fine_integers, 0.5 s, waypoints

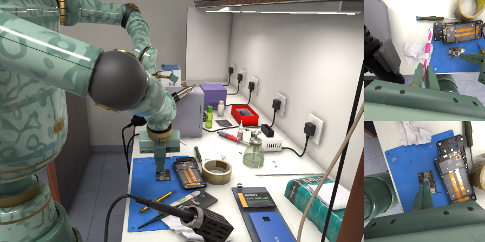R 402 68 801, -1 25 -97, 100 7 1, 0. L 375 219 891, 14 -2 -99, -15 -99 -1, 11. Base. Camera 443 -661 1234, 3 93 -37, 100 -2 2
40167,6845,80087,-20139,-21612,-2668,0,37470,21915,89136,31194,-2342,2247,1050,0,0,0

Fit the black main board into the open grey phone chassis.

40951,8097,80398,-21272,-23237,-156,500,37171,22416,89198,31232,-2288,2202,0,-12,-3,-4
